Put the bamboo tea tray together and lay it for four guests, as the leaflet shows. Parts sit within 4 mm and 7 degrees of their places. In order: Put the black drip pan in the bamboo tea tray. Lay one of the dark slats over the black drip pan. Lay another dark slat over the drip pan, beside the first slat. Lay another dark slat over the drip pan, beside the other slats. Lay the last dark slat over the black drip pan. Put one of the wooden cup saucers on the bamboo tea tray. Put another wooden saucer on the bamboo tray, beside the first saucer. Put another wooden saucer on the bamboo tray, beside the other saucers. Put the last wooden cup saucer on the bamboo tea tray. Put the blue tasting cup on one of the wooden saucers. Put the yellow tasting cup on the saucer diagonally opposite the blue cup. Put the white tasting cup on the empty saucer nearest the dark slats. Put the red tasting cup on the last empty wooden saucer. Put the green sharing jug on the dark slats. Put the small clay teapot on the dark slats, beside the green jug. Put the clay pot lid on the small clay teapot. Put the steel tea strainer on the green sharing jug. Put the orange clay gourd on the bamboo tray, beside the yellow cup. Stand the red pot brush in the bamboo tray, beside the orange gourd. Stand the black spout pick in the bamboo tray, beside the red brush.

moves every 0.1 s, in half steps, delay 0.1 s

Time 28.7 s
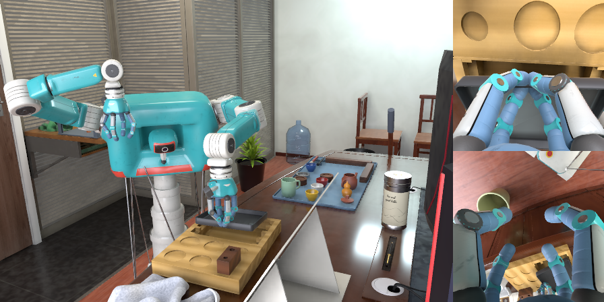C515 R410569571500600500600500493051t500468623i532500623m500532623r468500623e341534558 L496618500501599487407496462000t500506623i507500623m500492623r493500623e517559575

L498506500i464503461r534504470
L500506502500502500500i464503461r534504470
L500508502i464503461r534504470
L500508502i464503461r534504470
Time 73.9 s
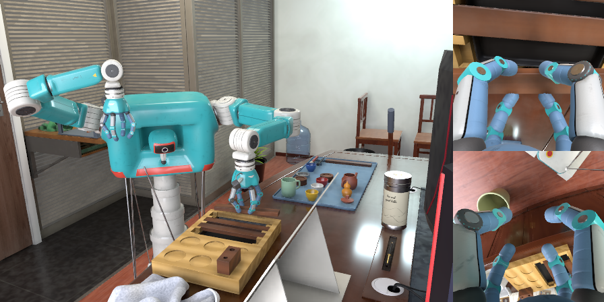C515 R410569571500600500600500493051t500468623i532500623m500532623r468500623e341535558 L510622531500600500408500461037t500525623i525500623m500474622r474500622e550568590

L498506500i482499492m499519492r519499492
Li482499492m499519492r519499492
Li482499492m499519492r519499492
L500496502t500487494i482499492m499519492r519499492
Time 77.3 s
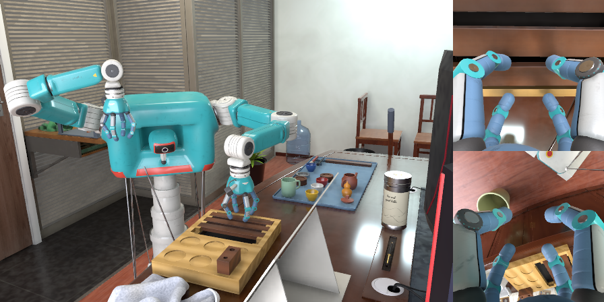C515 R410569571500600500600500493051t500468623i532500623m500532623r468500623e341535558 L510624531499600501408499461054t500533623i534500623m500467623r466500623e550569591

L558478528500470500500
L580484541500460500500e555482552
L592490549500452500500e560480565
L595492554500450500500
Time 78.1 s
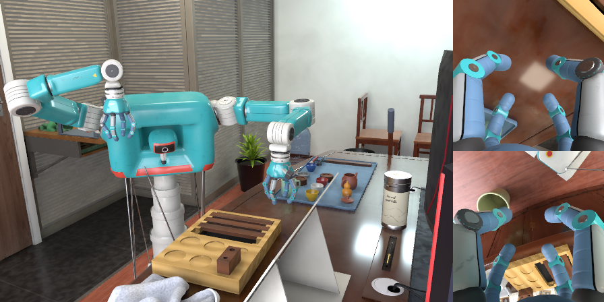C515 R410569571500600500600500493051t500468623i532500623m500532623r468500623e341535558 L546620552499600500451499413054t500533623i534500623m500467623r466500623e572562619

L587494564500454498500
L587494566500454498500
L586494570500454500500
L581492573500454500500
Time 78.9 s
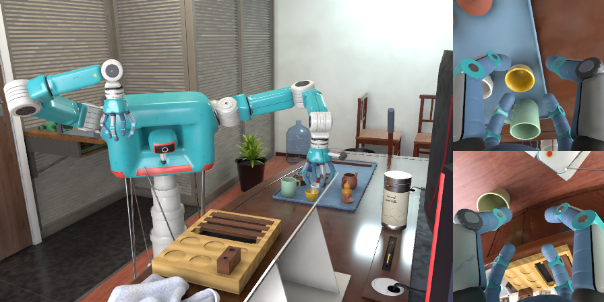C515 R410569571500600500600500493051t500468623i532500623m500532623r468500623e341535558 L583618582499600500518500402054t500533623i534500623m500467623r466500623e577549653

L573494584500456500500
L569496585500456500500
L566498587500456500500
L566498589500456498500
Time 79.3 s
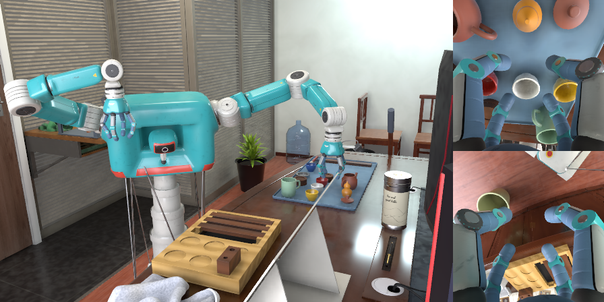C515 R410569571500600500600500493051t500468623i532500623m500532623r468500623e341535558 L596618598499600499546500411054t500533623i534500623m500467623r466500623e575542662

L564498588500456498500
L559498591500456500500e483478533
L557498593502456500500e486484530
L555496593502456500500e487486524
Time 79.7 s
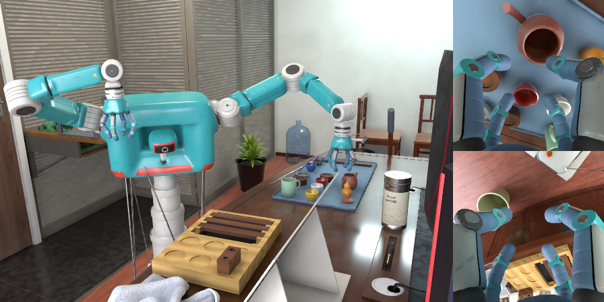C515 R410569571500600500600500493051t500468623i532500623m500532623r468500623e341535558 L611618621500600499576500435054t500533623i534500623m500467623r466500623e570535672

L552498596500456500500
L550502598500458500500
L548506597500458498500
L543510599502456498500
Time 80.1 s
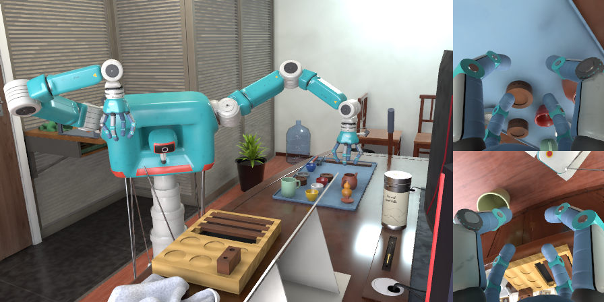C515 R410569571500600500600500493051t500468623i532500623m500532623r468500623e341535558 L623619642500600499593500463054t500533623i534500623m500467623r466500623e568533675

L541512600502456500500
L539514602500456500500
L537516601500456500500
L530514602500456500500
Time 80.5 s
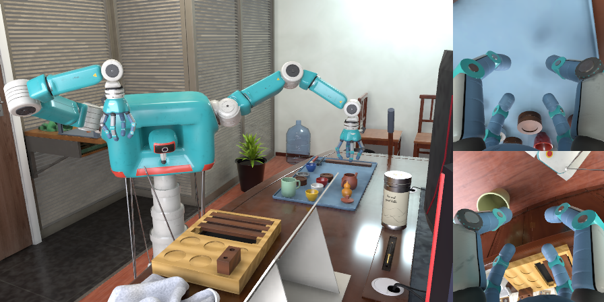C515 R410569571500600500600500493051t500468623i532500623m500532623r468500623e341535558 L632622664500600499600500497054t500533623i534500623m500467623r466500623e569535675

L527514599502456500500
L525514591502460500500
L521512578500466498500
L514506554500478498500
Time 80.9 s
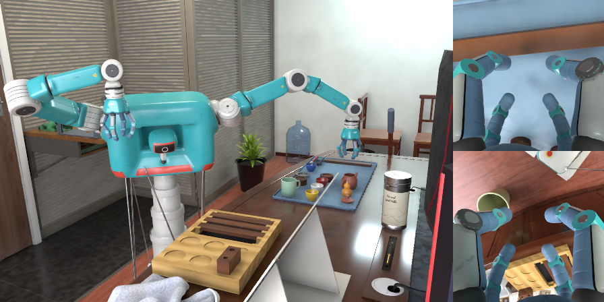C515 R410569571500600500600500493051t500468623i532500623m500532623r468500623e341535558 L637625684500600500596500527054t500533623i534500623m500467623r466500623e573542672

L506502530500488500500
L502500513500494500500
hold
hold
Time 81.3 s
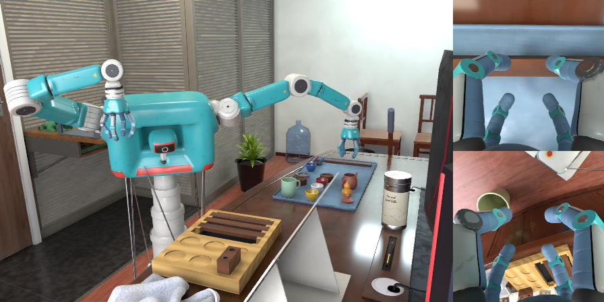C515 R410569571500600500600500493051t500468623i532500623m500532623r468500623e341535558 L638626688500600500595500533054t500533623i534500623m500467623r466500623e574544671

hold
L500498500
hold
L500500498
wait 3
L499506504
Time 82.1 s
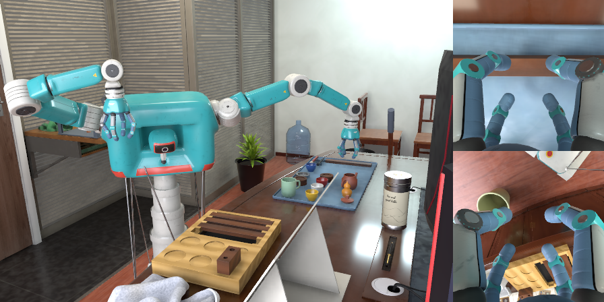C515 R410569571500600500600500493051t500468623i532500623m500532623r468500623e341535558 L638626687500600500595500532054t500533623i534500623m500467623r466500623e574544671

L497518504
L498528502
L500532502
L500526502
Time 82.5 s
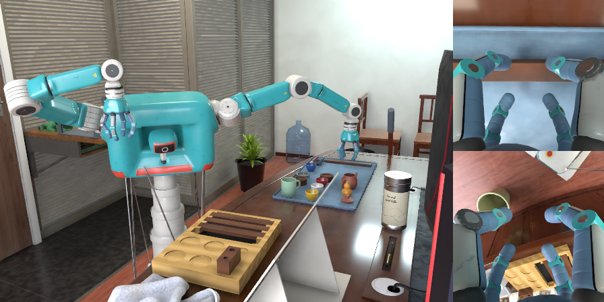C515 R410569571500600500600500493051t500468623i532500623m500532623r468500623e341535558 L638631688500600500595500533054t500533623i534500623m500467623r466500623e575547669

L500516502
L500506502
hold
hold
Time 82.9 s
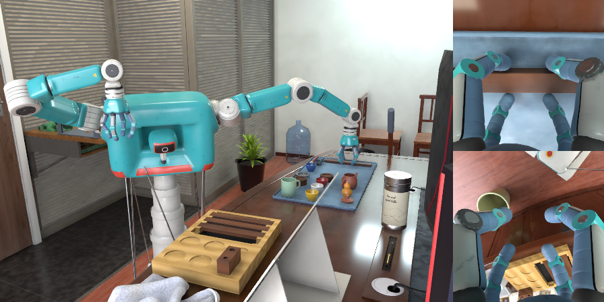C515 R410569571500600500600500493051t500468623i532500623m500532623r468500623e341535558 L638634688500600500595500533054t500533623i534500623m500467623r466500623e576549668

Lt500496500i495500500m500504500r504500500
Lt500488500i488500500m500512500r511500500
Lt500488500i487500500r511500500
Lt500489500i488500500m500512500r512500500
Lt500498499i495500498m500504498r504500499
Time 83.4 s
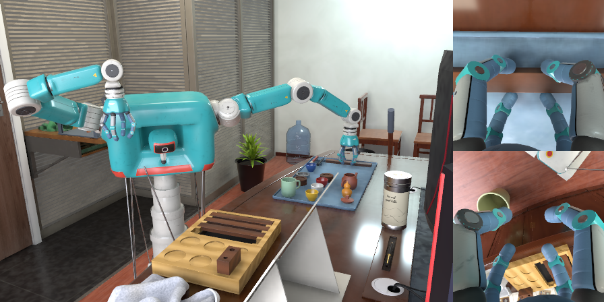C515 R410569571500600500600500493051t500468623i532500623m500532623r468500623e341535558 L638634688500600500595500533040t500526624i526500624m500473624r472500624e576549668

Lt500493496i488500494m500512494r512500495
Lt500487493i481500490m500520490r519500491
Lt500486493i480500490m500521490r520500490
Lt500487494m500519492r519500491
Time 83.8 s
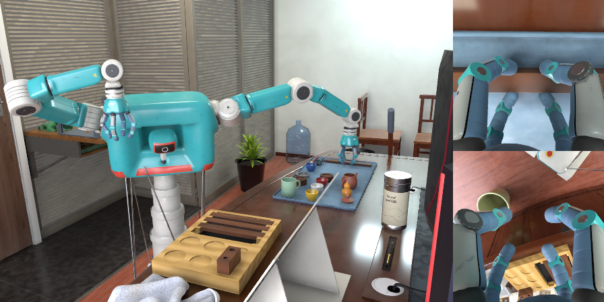C515 R410569571500600500600500493051t500468623i532500623m500532623r468500623e341535558 L638634688500600500595500533037t500525623i525500623m500474623r474500623e576549668

hold
Lr517500493
hold
hold
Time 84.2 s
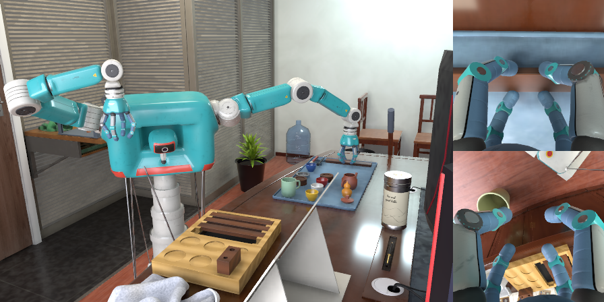C515 R410569571500600500600500493051t500468623i532500623m500532623r468500623e341535558 L638634688500600500595500533036t500524622i525500623m500475622r475500622e576549668

L500488502
L498472500
L494452489500506498500e487458516
L489440471500512500500e478446518
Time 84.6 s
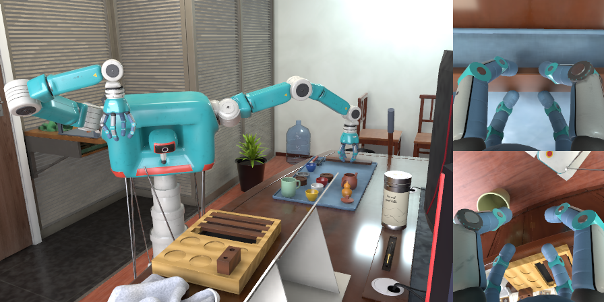C515 R410569571500600500600500493051t500468623i532500623m500532623r468500623e341535558 L638630687500600500595500532036t500524622i525500623m500475623r475500622e575547669

L483446443500524500500
L476460418498532500500
L469468410500536500500
L463470411500538500500
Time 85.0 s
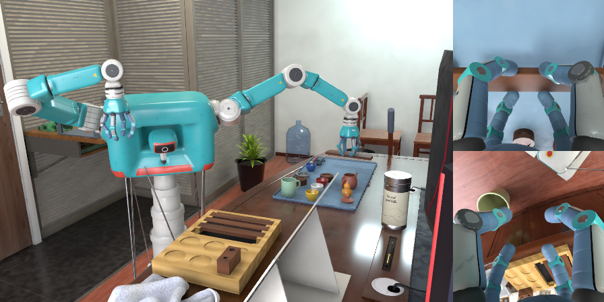C515 R410569571500600500600500493051t500468623i532500623m500532623r468500623e341534558 L632620671500600500600500509036t500524622i525500623m500475623r475500622e568532674

L459474412500538500500
L454480415500536500500
L449486418498536502500
L446490422498538502500
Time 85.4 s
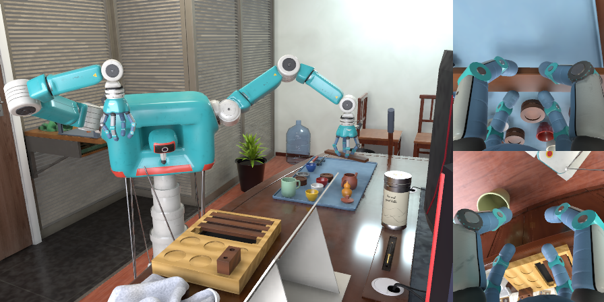C515 R410569571500600500600500493051t500468623i532500623m500532623r468500623e341534558 L622615652501600500598499481036t500524622i525500623m500475623r475500622e564525674

L442494425500538500500
L437496428500536500500e489488502
L433496429498536502500e491492504
L432494433498536502500e494492501
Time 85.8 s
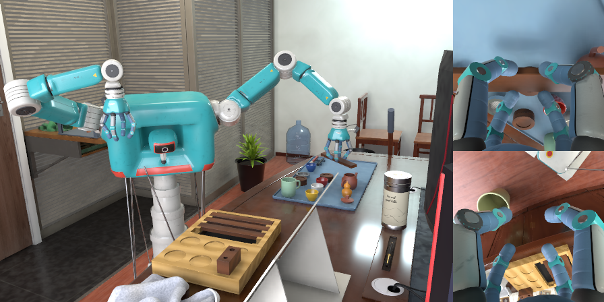C515 R410569571500600500600500493051t500468623i532500623m500532623r468500623e341535558 L608615635501600500589499454036t500524622i525500623m500475623r475500622e562522674

L427494438500538500500e494490499
L424494444500538500500
L423494448500536500500
L420494453500536500500
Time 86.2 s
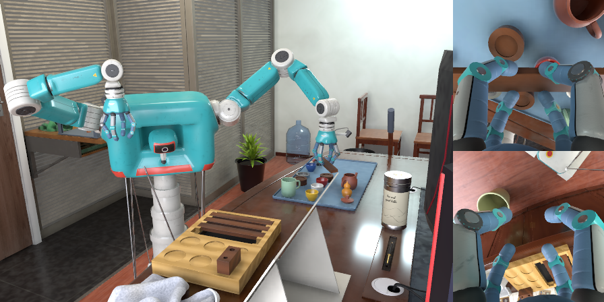C515 R410569571500600500600500493051t500468623i532500623m500532623r468500623e341534558 L592614623501600500572499431036t500524622i525500623m500475623r475500622e560520674

L418494459500536502500
L418494463498536502500
L421496468498536502500
L430496474500532500500
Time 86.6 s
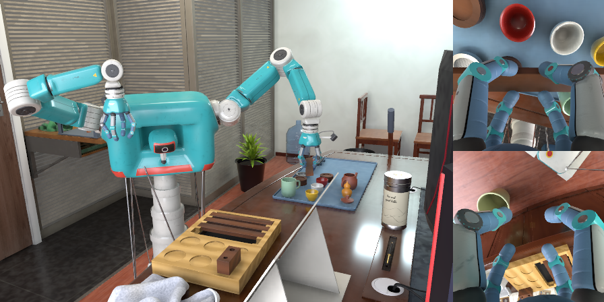C515 R410569571500600500600500493051t500468623i532500623m500532623r468500623e341534558 L574614614501600499550499413036t500524622i525500623m500475623r475500622e560520673

L450496484500520500500
L471496492500512500500
L486496497
hold
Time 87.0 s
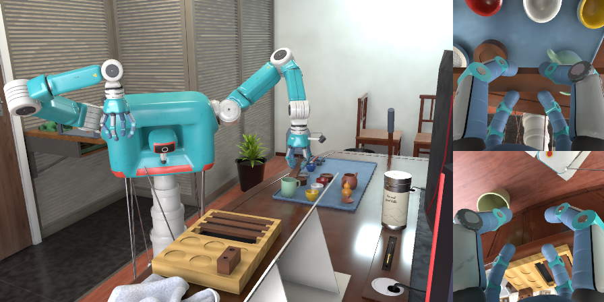C515 R410569571500600500600500493051t500468623i532500623m500532623r468500623e341534558 L566613612501600500540500408036t500524622i525500623m500475623r475500622e561520672

hold
hold
B497500494
B492500484
B487500470
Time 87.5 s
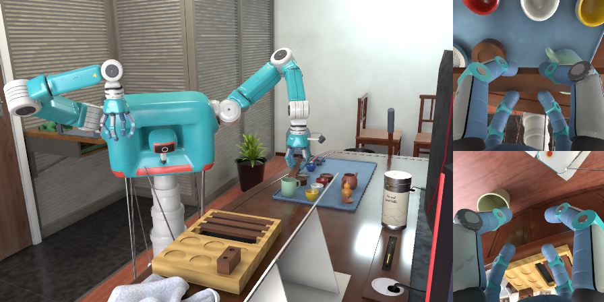C515 R408569572500600500600500491051t500468623i532500623m500532623r468500623e339535561 L565614611501600500538500408036t500524622i525500623m500475623r475500622e561520671

L500496502 B482500458
B477499448
R498498500 L498498498 B472498438
R498498502 Lt500488495m501518492 B469498426
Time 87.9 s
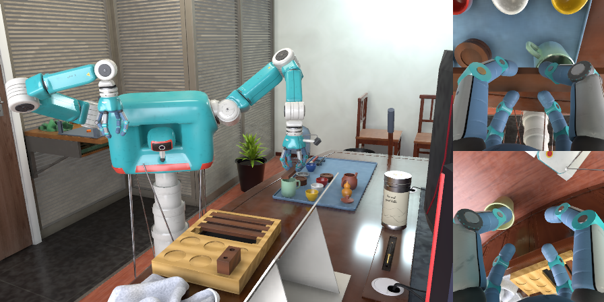C515 R399569586500600500598500479051t500468623i532500623m500532623r468500623e329535583 L559613605501600500527500404036t500524622i525500623m500475623r475500622e563521665

Lm501518492 B467497414
L498498500500502500500m501518492 B465497405
L498498498m501518492 B464497397
R500498502 Lm501518492 B464496394
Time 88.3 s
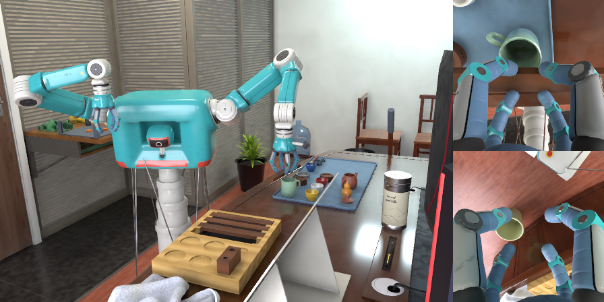C515 R387569608500600500592500461051t500468623i532500623m500532623r468500623e317535618 L548613595501600500507500400036t500524622i525500623m500475623r475500622e563521654

Lm501518492 B464495396
Lm501518492 B465493399
Lm501518492 B468491405
Lm502518492 B471490413
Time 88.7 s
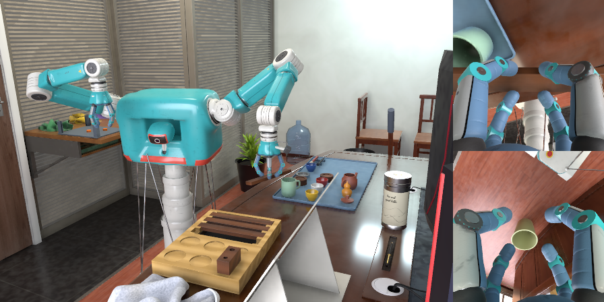C515 R378569632500600500582500443051t500468623i532500623m500532623r468500623e312535656 L533613586501600500487500401036t500524622i525500623m500475623r475500622e560521640

L500498500m502518492 B475489422
Lm502518492 B479487432
R500498498 Lm502518492 B485486444
R500498498 L500498500m502518492 B491485455
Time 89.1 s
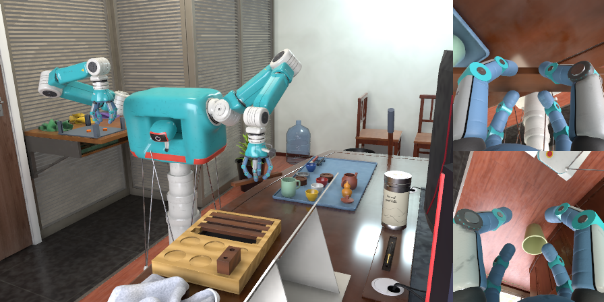C515 R375569647500600500574500433051t500468623i532500623m500532623r468500623e312535679 L523613581500600499474500403036t500524622i525500623m500475623r475500622e556521631

L500498500m502518492 B499484472
R500498498 Lm502518492 B509484489
R501498496 L502498498500498500500m502518492 B521483505
L500498498m502518492 B533485522
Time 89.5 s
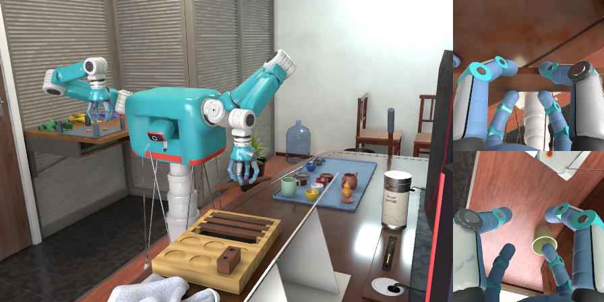C515 R368569649500600500568500427051t500468623i532500623m500532623r468500623e309535686 L510613572500600499466499406036t500524622i525500623m500475623r475500622e548520619

Lm502518492 B543486527
L500498500m502518492 B551487529
Lm502518492 B558488532
L500498500m502518492 B563490534
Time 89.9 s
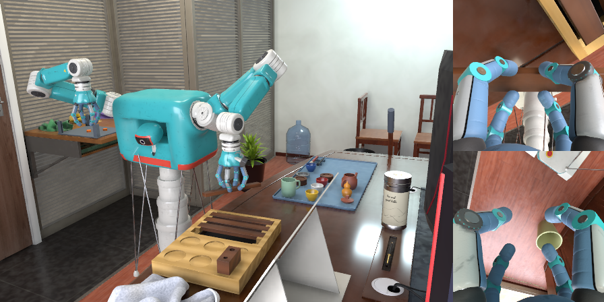C515 R357569630500600500568500427051t500468623i532500623m500532623r468500623e298534667 L499613554500600499467499406036t500524622i525500623m500475623r475500622e536520601

Lm502518492 B565492535
Lm502518492 B565493535
Lm502518492 B562495535
Lm502518492 B558496534
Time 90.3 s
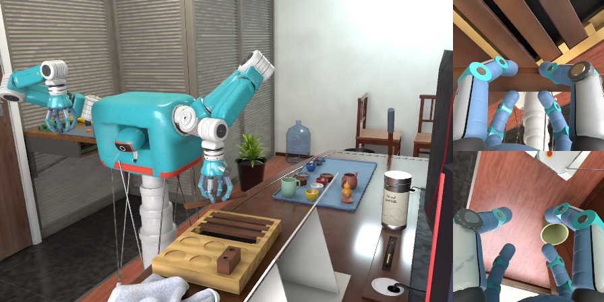C515 R343569605500600500570500429051t500468623i532500623m500532623r468500623e283534641 L487613532501600499469500405036t500524622i525500623m500475623r475500622e523520581

Lm502518492 B550498530
Lm502518492 B540498526
Lm502518492 B530499520
Lm502518492 B519500517
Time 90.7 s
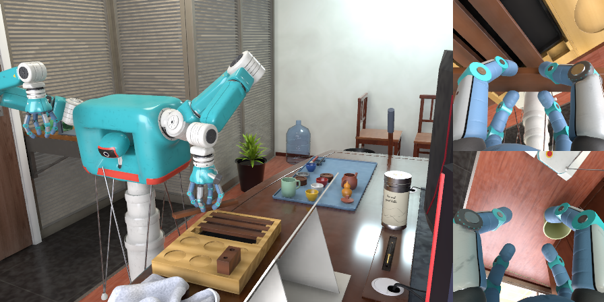C515 R335569587500600500572500431051t500468623i532500623m500532623r468500623e274534622 L482613519501600499473500404036t500524622i525500623m500475623r475500622e516520570

Lm502518492 B508500516
Lm502518492 B503501514
L502496502m502518492 B504501516
Lm502518492 B507502526
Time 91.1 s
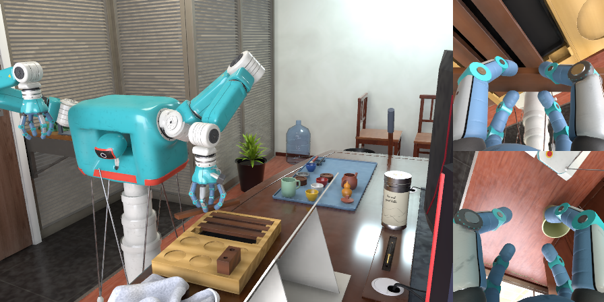C515 R336569583500600500575500434051t500468623i532500623m500532623r468500623e273534614 L485613521500600499477499403036t500524622i525500623m500475623r475500622e517520572

L500500498m502518492r517501492 B510502536
R502498498 Lm502518492 B513503545
L502496502m502518492 B515504552
Lm502518492 B518506558
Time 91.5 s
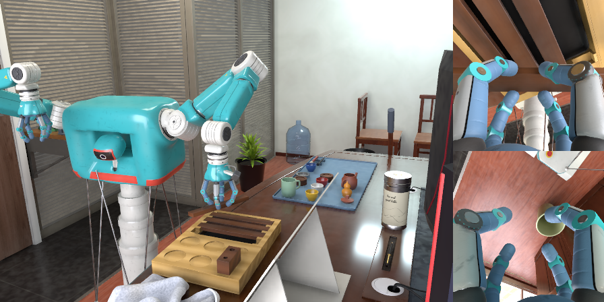C515 R340569569500600500583500445051t500468623i532500623m500532623r468500623e274535592 L497613528501600499490499401036t500524622i525500623m500475623r475500622e521520583

Lm503518492 B520508562
Lm503518492 B522509561
Lm503518492 B523511557
L500498500i481501492m503518492r517501492 B524513555
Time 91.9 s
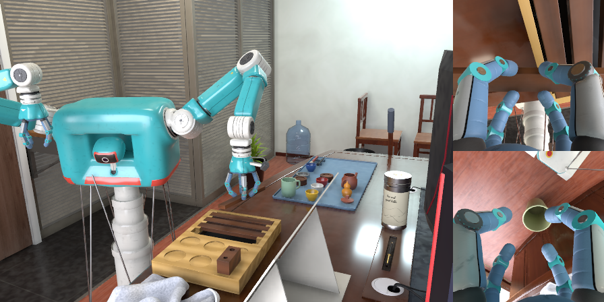C515 R353569548500600500594500466051t500468623i532500623m500532623r468500623e283535555 L514613545501600499514499401036t500524622i525500623m500475623r475500622e525520605

Li481501492m503518492r517501492 B525515558
Li481501492m503518492r517501492 B525517559
Li481501492m503518492r517501492 B526518559
Li481501492m503518492r517501492 B526520555
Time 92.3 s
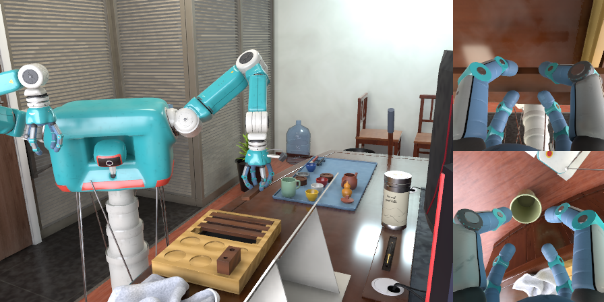C515 R369569530500600500599500489051t500468623i532500623m500532623r468500623e299535520 L527613565501600500536499407036t500524622i525500623m500475623r475500622e523520625

Li481501492m503518492r517501492 B526522553
Li481501492m503518492r517501492 B525523549
R502498500 Li481501492m503518492r517501492 B523525543
Li481501492m503518492r517501492 B520526536
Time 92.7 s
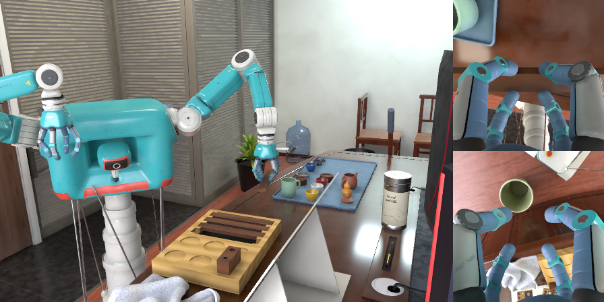C515 R387569516500600500600500510051t500468623i532500623m500532623r468500623e321535492 L534613583501600500555499416036t500524622i525500623m500475623r475500622e518520641

Li481501492m503518492r517501492 B518528529
Li481501492m503518492r517501492 B515529520
L500498498i481501492m503518492r517501492 B511530511
R498498502 Li481501492m503518492r517501492 B508531502
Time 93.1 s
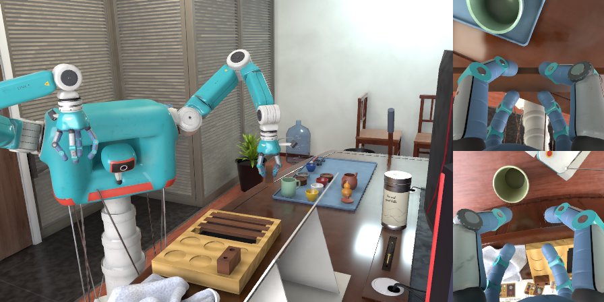C515 R399569509500600500598500521051t500468623i532500623m500532623r468500623e335534479 L537614593501600500564499423036t500524622i525500623m500475623r475500622e514520648

Lm503518491r517501492 B504532492
L500496502m503518491r517501492
Li481501492m503518492
Li481501492m503518492r517501492
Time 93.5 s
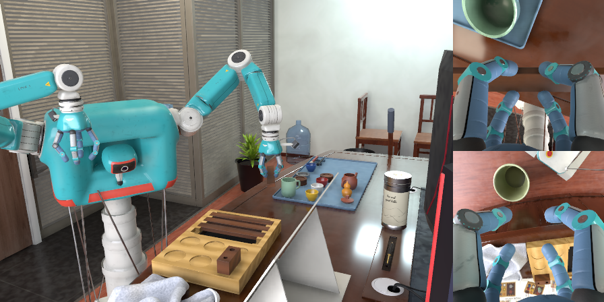C515 R399569507500600500598500521051t500468623i532500623m500532623r468500623e336535476 L538613590501600500564499423036t500524622i525500623m500475623r475500622e516520646

Li481501492m503518492r517501492
Li481501492m503518492
Li481501492m503518492
Li481501492m503518492
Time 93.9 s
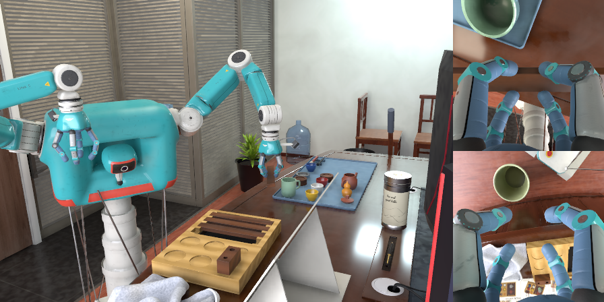C515 R399569508500600500598500521051t500468623i532500623m500532623r468500623e336535476 L538613590501600500564500423036t500524622i525500623m500475623r475500622e516520646

Li481501492m503518492
Li481501492m503518492
Li481501492m503518492
L499498496500504500500i481501492m503518492 B500500500
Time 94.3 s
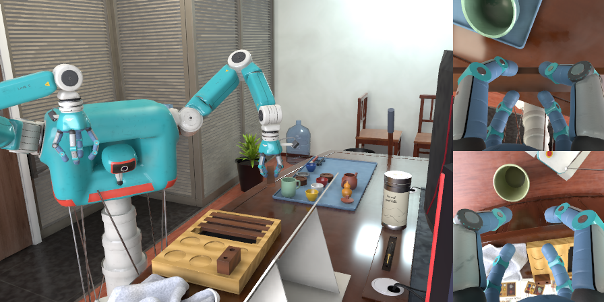C515 R399569508500600500598500521051t500468623i532500623m500532623r468500623e336535476 L538613590501600500564500423036t500524622i525500623m500475623r475500622e516520646

L493498482500510500500i481501492m503518492
L487500463500522500500i481501492m503518492
L478500436500540500500i481501492m503518492
L472500415500552500500i481501492m503518492
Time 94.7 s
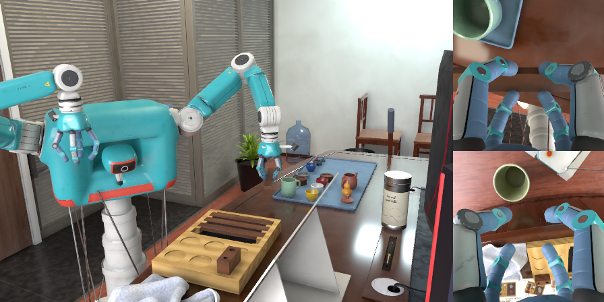C515 R399569508500600500598500520051t500468623i532500623m500532623r468500623e336535476 L535614582501600500549500413036t500524622i525500623m500475623r475500622e522527644

L470502404500558500500i481501492m503518492
L467504402500560502500i481501492m503518492
L461504398498560502500i481501492m503518492
L458506396498562500500i481501492m503518492r517501493
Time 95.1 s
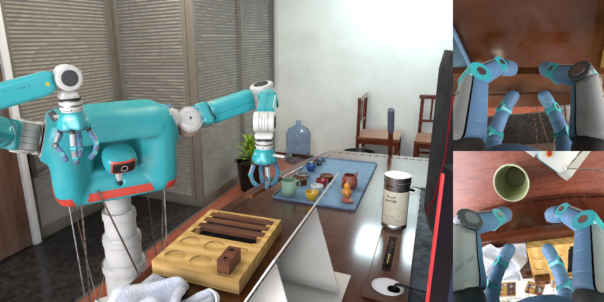C515 R399569508500600500598500520051t500468623i532500623m500532623r468500623e336535476 L528615560500600500506500400036t500524622i525500623m500475623r475500622e539557631

L454506395500562498500i481501492m503518492r517501493
L452506396502562500500i481501492m503518492r517501493
L451508400500562500500i481501492m503518492
L450508402500560500500i481501492m503518492
